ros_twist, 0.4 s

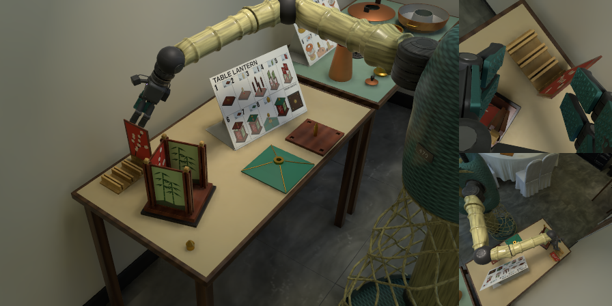R 786 -662 293, 48 -20 -86, -39 -92 -1, 70. Base. Camera 1037 708 1222, -30 -72 -63, -92 39 -1

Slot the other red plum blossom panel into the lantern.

twist: {linear: {x: 0.016, y: -0.120, z: -0.056}, angular: {x: -0.10, y: -0.10, z: -1.33}}
gripper: {position: 0.070}
cmd_vel: {linear: {x: 0.000, y: 0.000}, angular: {z: 0.000}}
